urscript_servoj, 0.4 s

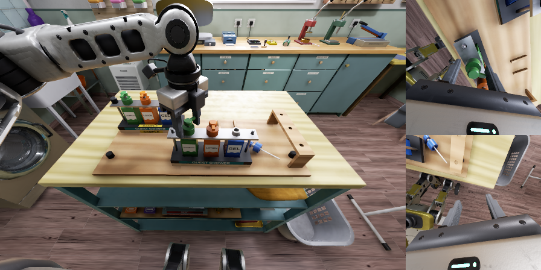R joints 117 74 -85 110 -71 115 10, 350 -348 244, 0 0 -100, 51 -86 0, 56. L joints 99 28 -84 107 100 -97 -44, 388 68 149, 0 0 -100, 83 -55 0, 56. Torso joints 382. Base. Head 5 46. Camera 120 7 396, 69 6 -72, 8 -100 0
servoj([2.0355, 1.2842, -1.4880, 1.9135, -1.2472, 2.0110, 0.1719]) # right
rq_move(126) # right
servoj([1.7234, 0.4918, -1.4703, 1.8690, 1.7495, -1.6963, -0.7620]) # left
rq_move(126) # left
set_torso([0.382])
set_base([0.000, 0.000, 0.0000])
set_head([0.0821, 0.8002])

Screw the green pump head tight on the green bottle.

servoj([2.0350, 1.2845, -1.4885, 1.9140, -1.2478, 2.0101, 0.1718]) # right
servoj([1.7627, 0.4930, -1.5167, 1.8672, 1.7738, -1.6612, 0.0632]) # left
